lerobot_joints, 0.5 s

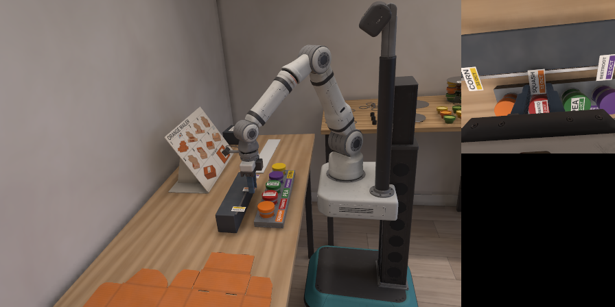R joints -48 18 108 0 54 47, 385 355 94, 0 0 -100, 2 -100 0, 28. Torso joints 413. Base. Camera 47 1439 730, 32 -86 -39, -95 -29 -13
{"j1.pos": -47.6, "j2.pos": 17.8, "j3.pos": 108.0, "j4.pos": -0.1, "j5.pos": 54.1, "j6.pos": 46.6, "grip.pos": 25, "t1.pos": 413.4, "forward.pos": 0.0, "left.pos": 0.0, "turn_left.pos": 0.0}

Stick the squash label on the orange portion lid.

{"j1.pos": -58.4, "j2.pos": 18.7, "j3.pos": 105.6, "j4.pos": -0.3, "j5.pos": 55.6, "j6.pos": 57.0, "grip.pos": 22, "t1.pos": 413.3, "forward.pos": 0.1, "left.pos": 0.0, "turn_left.pos": 0.0}
